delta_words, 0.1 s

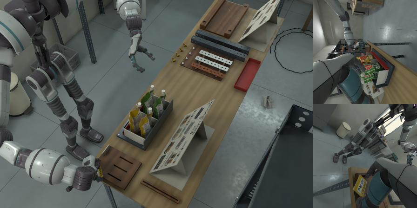R -313 1483 663, 32 94 12, -30 -2 95, 46, tips 21 13 153, 21 105 154, 9 54 93. L -69 1295 1246, 67 58 -46, 57 0 82, 89, tips 21 -3 153, 30 -113 154, 6 -113 154. Base. Camera 1499, -1 81 59, 100 1 0

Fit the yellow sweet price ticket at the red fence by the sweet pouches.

R up 1 tipaway 0 close 11t500505500i500488500m500500499 L right 0 close 1t500500500i500500500m500500500 B500500500
